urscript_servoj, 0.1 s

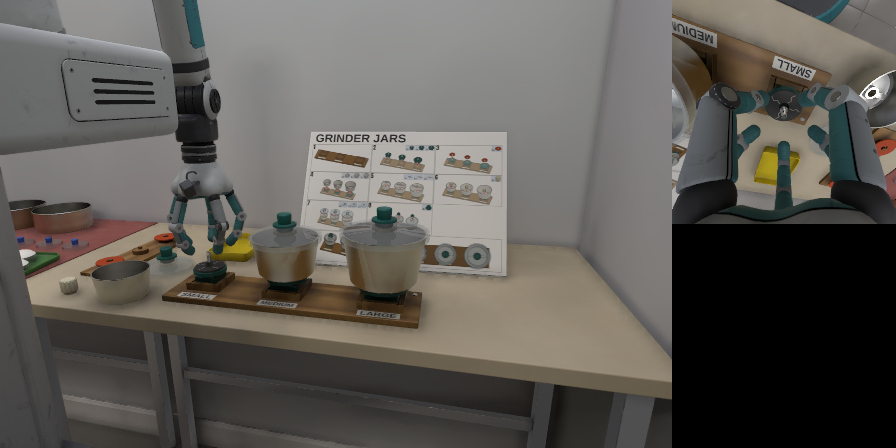R joints -7 42 125 1 13 -48, 448 48 99, -1 0 -100, 59 81 0, 66, tips 0 -41 146, 38 -13 146, 24 33 146, -24 33 146, -38 -12 146. Torso joints 834. Base. Camera -237 -368 346, 93 23 -27, 24 -97 -1
servoj([-0.1184, 0.7345, 2.1885, 0.0186, 0.2223, -0.8438])
rq_move(149)
set_thumb([0.000, -0.041, 0.146])
set_index([0.038, -0.013, 0.146])
set_middle([0.024, 0.033, 0.146])
set_ring([-0.024, 0.033, 0.146])
set_little([-0.038, -0.012, 0.146])
set_torso([0.834])
set_base([0.000, 0.000, 0.0000])

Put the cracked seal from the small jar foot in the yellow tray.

servoj([-0.1263, 0.8022, 2.1637, -0.0216, 0.1748, -0.7966])
rq_move(148)
set_thumb([0.000, -0.041, 0.147])
set_index([0.039, -0.013, 0.146])
set_little([-0.039, -0.013, 0.146])
set_base([0.000, 0.000, 0.0001])
